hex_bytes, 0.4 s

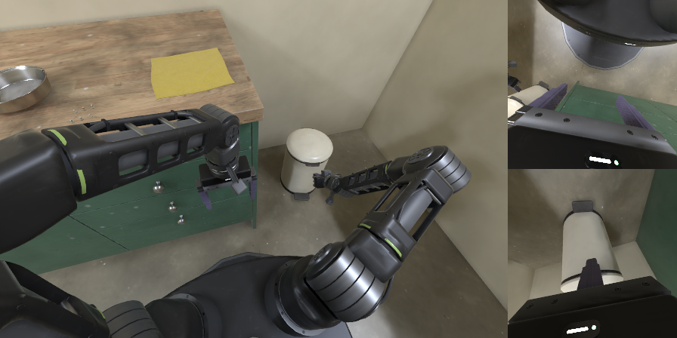R 304 880 580, -11 73 68, -99 0 -16, 0. L -65 531 276, 1 100 -2, -97 0 -25, 110. Camera 1237, 0 82 58, 100 0 0

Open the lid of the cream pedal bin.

7E17E0A927FB81B7EDFEF7FE804804800800800000
